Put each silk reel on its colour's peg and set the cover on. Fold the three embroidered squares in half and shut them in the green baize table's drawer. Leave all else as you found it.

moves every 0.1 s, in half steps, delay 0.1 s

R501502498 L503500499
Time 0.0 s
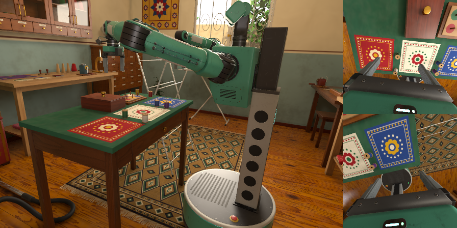C517 R515531623500600500549500587110e582490684 L422532530500600499548501588110e465492449

B501503502
L501502498 B505512508
R500500496 B509523515
B513534521
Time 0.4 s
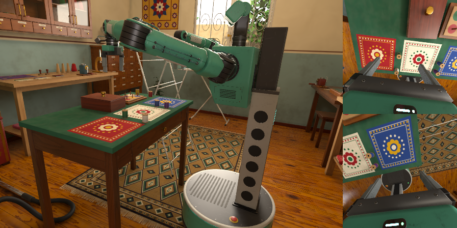C517 R509531618500600499547501588110e574490680 L419531523500600499546501589110e463492442

B515543526
B516551531
B518556535
B519559537
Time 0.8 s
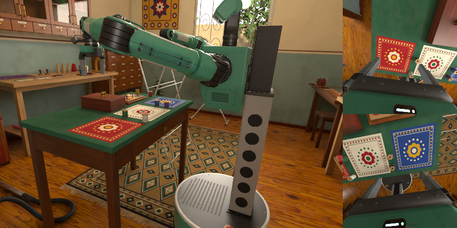C517 R482531589501600501538499593110e545490662 L401533486501600500537499593110e455491414

B519559537
B519558536
B518554534
B516549531
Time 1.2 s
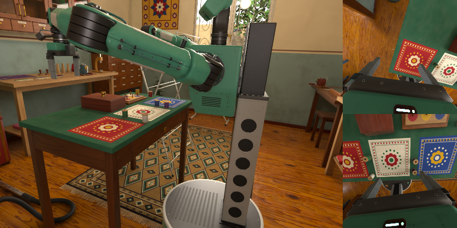C517 R458531560500600500528500596110e513491638 L389532448500600499527501596110e449490382

B514541527
B511532520
B507521513
B503509506
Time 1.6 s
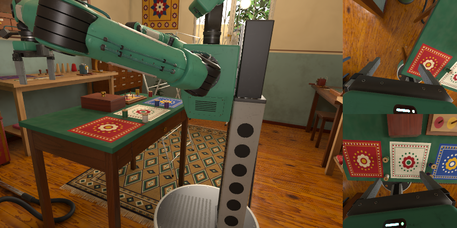C517 R445531540500600500522500598110e496491621 L383532424500600500521500598110e448490362

hold
hold
hold
hold
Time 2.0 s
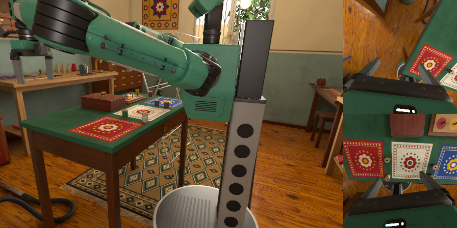C517 R445531540500600499521501598110e495491621 L384532424500600499521501598110e448490361

hold
hold
hold
R500516496500502500494 L504500502
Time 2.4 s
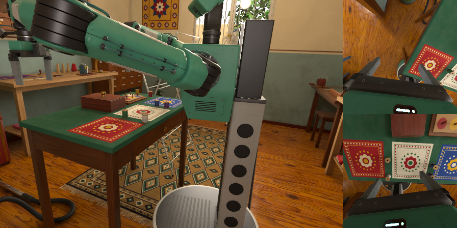C517 R445531539500600500521500598110e495491621 L384532424500600499520501598110e448490361

R495534484500504500485
R490548475500506500500
R487560471499508502472
R486570469499510502500
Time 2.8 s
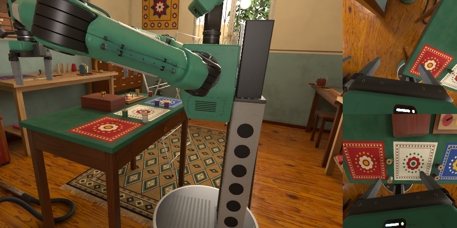C517 R443541534500600500526500597098e489494618 L384532423500600499520501598110e448491361

R486574464500512500471e441512453
R483576463500512500500
R483578463499512502493
R488582470499510502500
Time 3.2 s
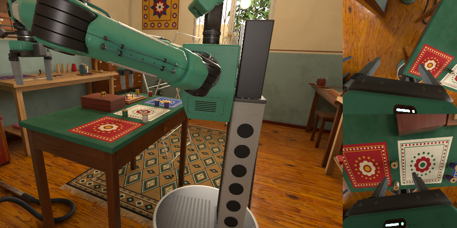C517 R439558525500600500535500594062e480500612 L384532423500600499520501598110e448491361

R491582478499506502500
R495572488
R500562496e469524469
R501546498e475512474
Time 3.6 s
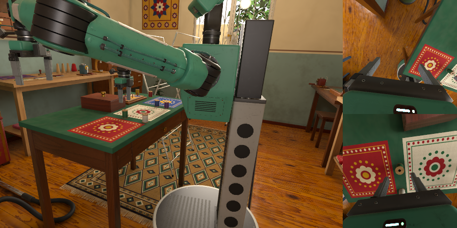C517 R437574522500600500537500593062e476507609 L384532423500600499520501598110e448490361

R502534501
R501518503
hold
hold
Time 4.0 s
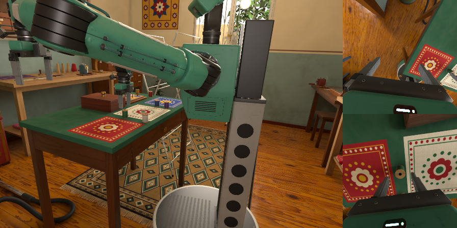C517 R437578522500600500537500593062e475509608 L384532423500600499520501598110e448491361

hold
hold
R503502504
hold
hold
R504502502
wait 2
R501510503
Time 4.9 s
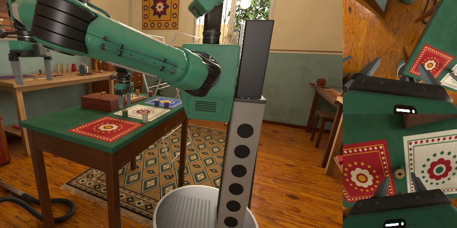C517 R437578522500600500537500593062e475509608 L384532423500600499520501598110e448491361

R501520503
R503532504
R503542504501502498500
R501546503
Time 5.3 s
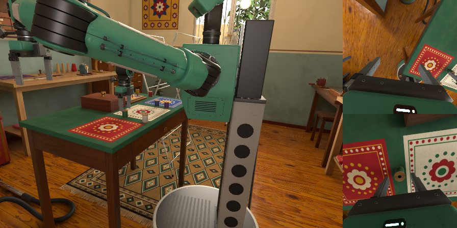C517 R437585522500600500538500593062e475513608 L384532423500600499520501598110e448491361

R501544503500500500500
R501532503
R503520504
R504510502
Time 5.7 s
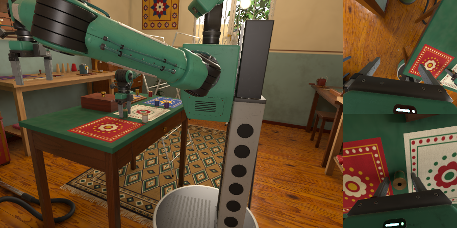C517 R437592522501600500538500593062e474517608 L384532423500600499520501598110e448491361

R502504501
hold
R501502503500500500493
hold
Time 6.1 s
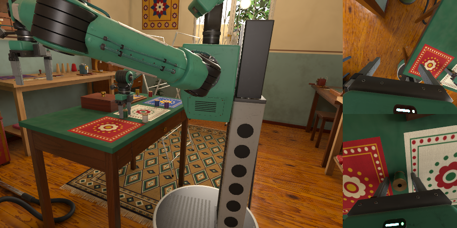C517 R437592522500600500538500593061e474517607 L384532423500600499520501598110e448491361

R503500504500500500493
R502500501500500500493
hold
R502502501499500502493
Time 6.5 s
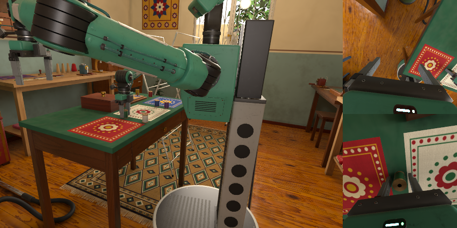C517 R437592522501600500538499593048e474517607 L384532423500600499520501598110e448491361

R503502504
R503502504500500500493
hold
R502502501500500500493
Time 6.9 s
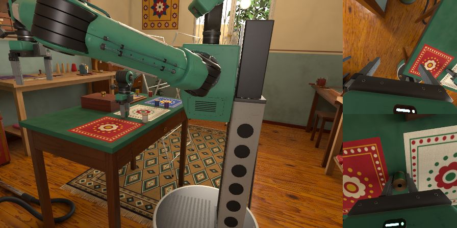C517 R437592522500600500538500593034e474517607 L384532423500600499520501598110e448491361

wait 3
R502500501500500500493
R502500501500500500504
R501502503
hold
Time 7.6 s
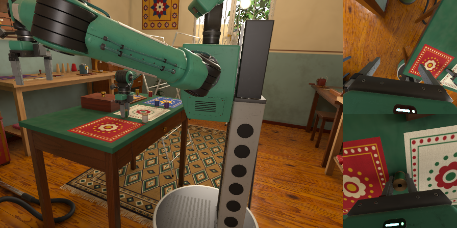C517 R437592522500600500538500593032e474517607 L384532423500600499520501598110e448491361

hold
hold
R504484502
R504464502
R501446503
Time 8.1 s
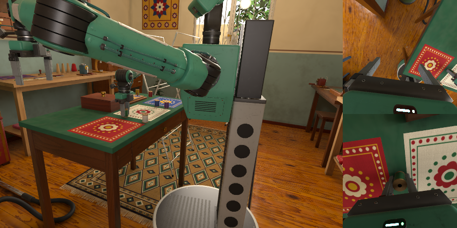C517 R437588522500600500538500593032e474515608 L384532423500600499520501598110e448491361

R500434504e490458484
R496426516e496454489
R492426530e504460497
R485442553e513470509
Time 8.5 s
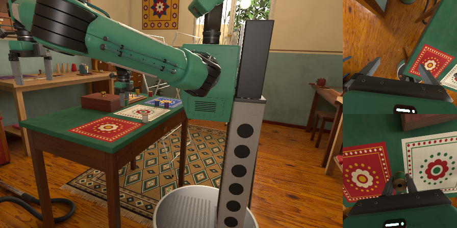C517 R436573525500600500538500593032e478506611 L384532423500600499520501598110e448491361

R480462573 L503500504
R474482583
R474496585
R474502585
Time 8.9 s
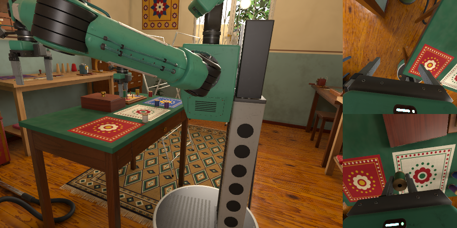C517 R430567542500600500538500593032e487506619 L384532424500600499520501598110e448491361

R473502587
R473502587e512496508
R474502585
R474500585
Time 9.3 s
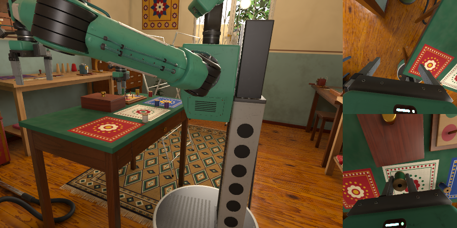C517 R424567561500600500538500593032e494507625 L384532423500600499520501598110e448491361

R474502588
R474502585
R474502585
R474500585
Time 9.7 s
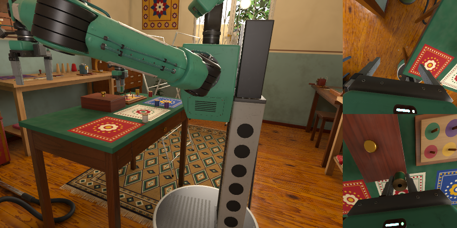C517 R417567580501600500538500593032e499509628 L384532423500600499520501598110e448491361

R474500585
R474502585e490492493
R474504585500498500500
R474506585
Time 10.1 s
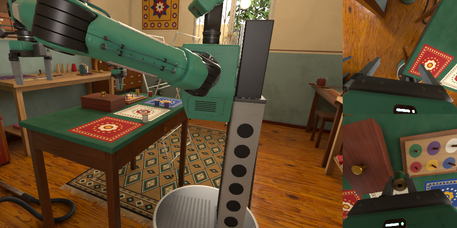C517 R411567599501600500537500593032e500509629 L384532423500600499520501598110e448491361

R475512582
R480522568
R485532548
R491534527
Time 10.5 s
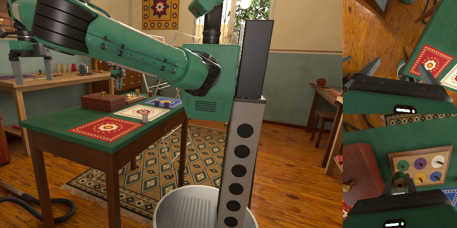C517 R406572614501600499537500593032e499512628 L384532423500600499520501598110e448491361

R498532513
R503518504
hold
R502502501
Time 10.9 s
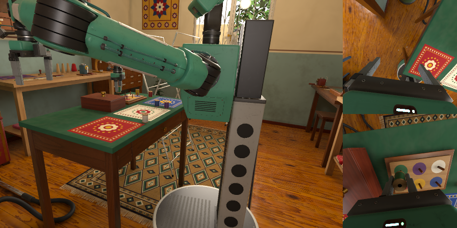C517 R406576615500600500537500593032e498514628 L384532423500600499520501598110e448491361

hold
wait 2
R504504502
R505506503499500502500
R507510504
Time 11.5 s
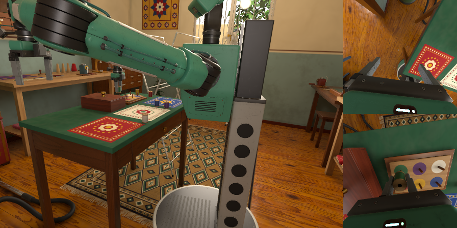C517 R406576615500600500537500593032e499514628 L384532423500600499520501598110e448491361

R507510504
R505510503500502500500
R501512503
R501512503
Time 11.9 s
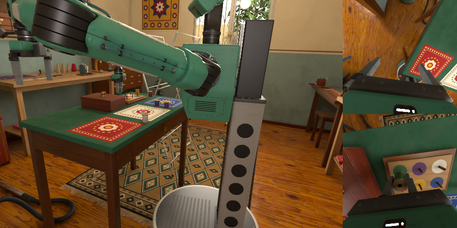C517 R406578616500600500538500593032e499515629 L384532423500600499520501598110e448491361

R502512501
R502512501
R502512501
R502512501
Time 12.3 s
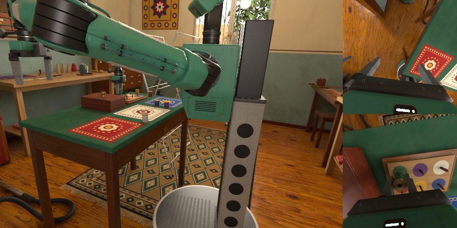C517 R406581616500600500538500593032e499516629 L384532423500600499520501598110e448491361

R502512501
R502512501
R502512501
R502512501
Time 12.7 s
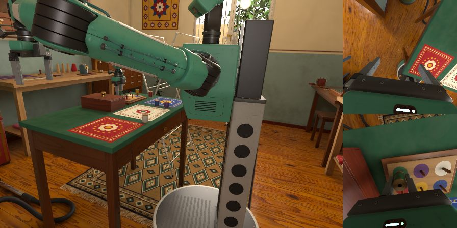C517 R406583615500600500538500593032e499517628 L384532423500600499520501598110e448491361

R501512503
R501512503
R502512501
R502512501
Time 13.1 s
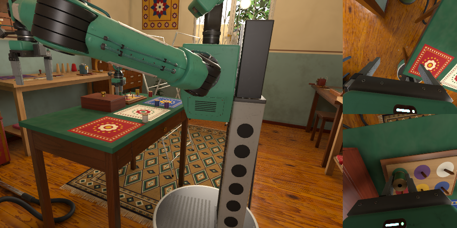C517 R406585616500600500538500593032e499518628 L384532423500600499520501598110e448491361

R502512501
R502510501
R502508501
R502508501
R502502501
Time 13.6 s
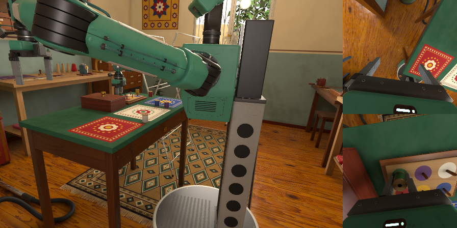C517 R406587615500600500538500593032e498519628 L384532423500600499520501598110e448491361

hold
hold
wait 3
R502502501500500500520
hold
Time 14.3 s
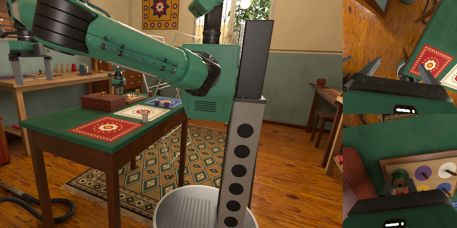C517 R406587615500600500538500593033e499519628 L384532423500600499520501598110e448491361

hold
L504500502
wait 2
R502498501
R502492501
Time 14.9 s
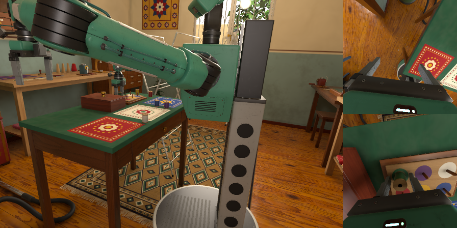C517 R406587615500600500538500593052e499519628 L384532423500600499520501598110e448491361

R502482501
R501468503
R501456503
R502450501
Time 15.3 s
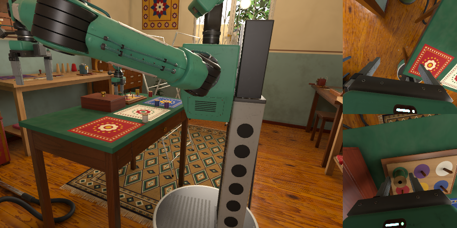C517 R406581615500600500538500593052e499516628 L384532423500600499520501598110e448491361

R502456501
R504478502
hold
hold
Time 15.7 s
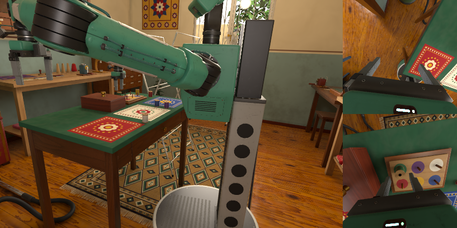C517 R406573615500600500538500593052e500514629 L384532423500600499520501598110e448491361

R501502503
R503496499
R505480494
R513472482
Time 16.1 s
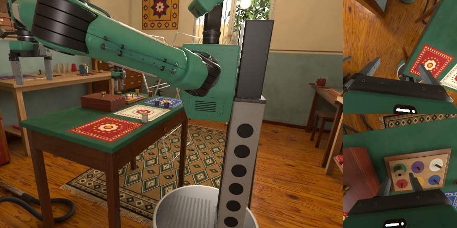C517 R407572615500600500538500593052e500513629 L384532423500600499520501598110e448491361

R523474462
R535484443
R543494432
R546498425e503484499
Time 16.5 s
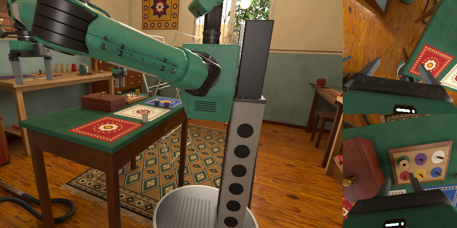C517 R412567605500600500538500593052e504512631 L384532423500600499520501598110e448491361

R545500422
R545502422498498499503
R545502422
R546502425
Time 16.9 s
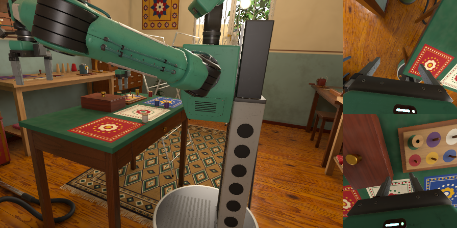C517 R422567587500600500537500593055e506510632 L384532423500600499520501598110e448491361

R547502423
R545502422
R545502422
R545502422e460486478
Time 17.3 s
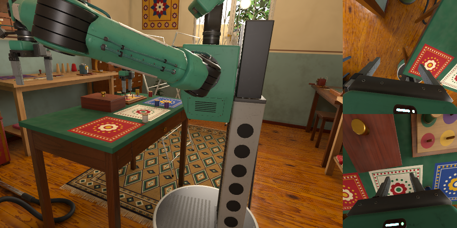C517 R432567570500600500537500593055e505510631 L384532423500600499520501598110e448491361

R544502424e453482472
R546502425500500500503
R547502423
R547500423
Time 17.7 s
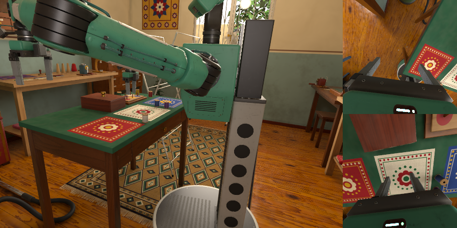C517 R442567552500600500537500593058e499508627 L384532423500600499520501598110e448491361

R547502423
R547502423e432482448
R545502422e428478442
R544502424
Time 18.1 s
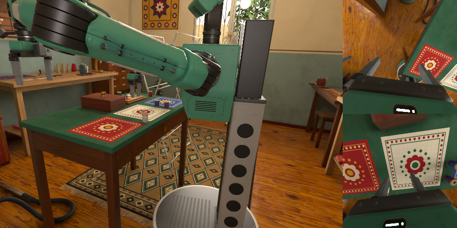C517 R452567534500600500537500593058e489505620 L384532423500600499520501598110e448491361

R546502425
R546504425
R544512424
R540524433
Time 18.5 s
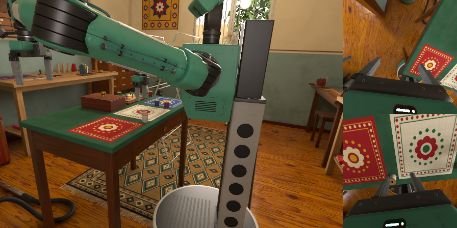C517 R462568517500600501537500593058e476504608 L384532423500600499520501598110e448491361

R529538454e442508431
R519546476e457514447
R509542491
R504530497
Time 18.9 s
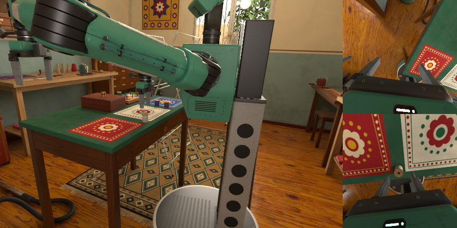C517 R467576507500600500537500593058e470507601 L384532423500600499520501598110e448490361

R502514501
hold
R501502503
hold
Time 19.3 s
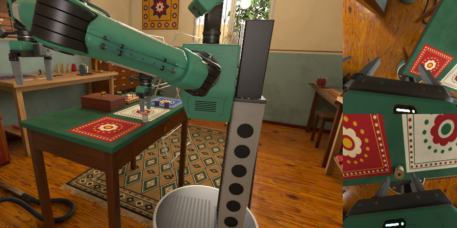C517 R467578507500600500537500593058e469508601 L384532423500600499520501598110e448490361

hold
R502510501
R502520501
R499532502
R499542502
